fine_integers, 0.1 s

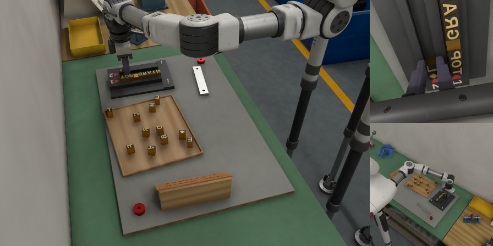R 760 -283 50, 0 -1 -100, 4 100 -1, 18. Base. Camera 822 780 772, -17 -71 -68, -96 26 -3
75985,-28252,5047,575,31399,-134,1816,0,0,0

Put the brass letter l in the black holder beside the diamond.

75982,-28249,4847,579,31420,-131,3316,5,-2,0
